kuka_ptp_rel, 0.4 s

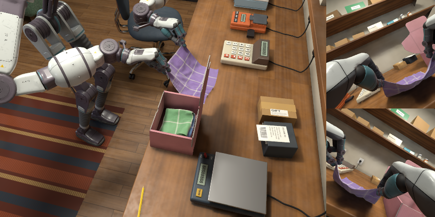R joints 27 48 -43 131 -34 -46 76, 594 -119 870, 64 19 -74, 73 12 67, 0, tips 22 52 154, 26 71 156, 9 56 79. L joints 86 47 -113 131 -35 -89 113, 589 89 871, 68 -9 -73, -73 -5 -68, 0, tips 20 -53 153, 28 -69 156, 9 -56 78. Torso joints 477. Base. Camera 1005 -1024 1743, -28 60 -75, 91 42 0

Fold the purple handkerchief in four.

R: PTP_REL {A1 5.10, A2 -2.36, A3 -2.04, A4 5.56, A5 8.05, A6 -11.56, A7 -7.80}
L: PTP_REL {A1 8.91, A2 7.62, A3 -0.29, A4 1.76, A5 5.75, A6 16.96, A7 -0.91}
SET_torso({t1 -1.1})
